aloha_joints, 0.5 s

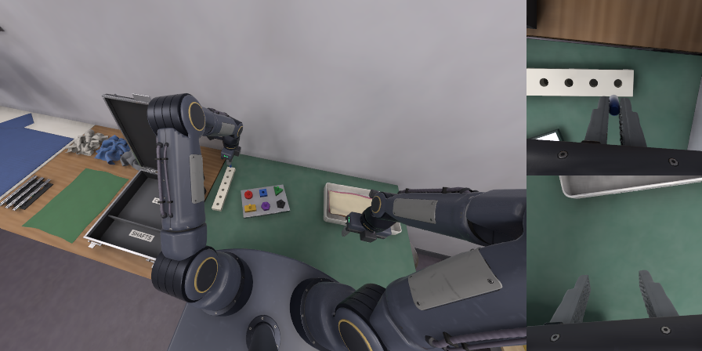R joints -37 18 -47 135 -13 31 3, 303 -243 956, 0 0 -100, 0 -100 0, 54. L joints -1 48 -13 82 -29 50 101, 549 314 911, 0 20 -98, 100 -1 0, 11. Torso joints 573. Base. Head 14 54. Camera 44 18 1577, 56 14 -81, 24 -97 0
[-0.015, 0.844, -0.222, 1.428, -0.510, 0.869, 1.766, 0.10, -0.651, 0.314, -0.826, 2.352, -0.231, 0.533, 0.056, 0.49, 0.573, 0.000, 0.000, 0.000, 0.243, 0.948]

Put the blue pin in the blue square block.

[-0.158, 0.801, -0.220, 1.588, -0.534, 0.836, 1.943, 0.00, -0.651, 0.314, -0.826, 2.352, -0.231, 0.533, 0.056, 0.49, 0.573, 0.000, 0.000, 0.000, 0.244, 0.946]
